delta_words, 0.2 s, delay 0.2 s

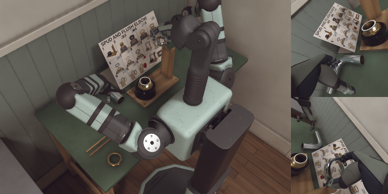R 80 923 1096, -13 99 -2, -96 -13 25, 63, tips 13 3 105, 20 78 105, 5 79 105, -9 36 47. L -189 1066 855, 0 100 0, 18 0 -98, 76, tips 13 5 105, 18 -84 105, 3 -84 105, -10 -84 102. Base. Camera 2013, 0 79 62, 100 0 0

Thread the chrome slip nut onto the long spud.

R left 42 down 76 near 50 tipaway 1 ccw 12 tipright 3 close 15t501522499i499490501m499490500r500500500 L right 0t500500500i500500500m500500500r500500500 B500500500
